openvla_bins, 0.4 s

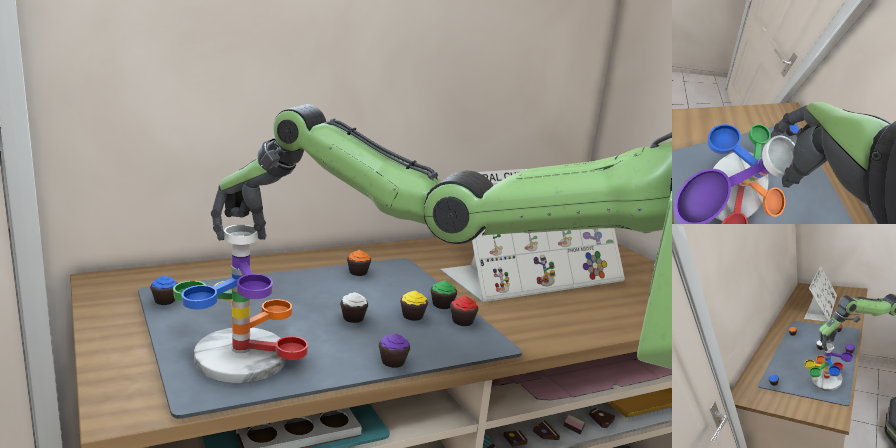R -165 14 1168, -5 94 34, -88 -20 44, 25, tips -6 18 125, 37 71 126, 6 44 70, -10 43 62. Base. Camera 671, 5 -94 -34

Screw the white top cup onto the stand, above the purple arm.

128 128 128 128 128 128 39 135 126 127 124 130 128 128 128 128 128 128 128 128 128 128
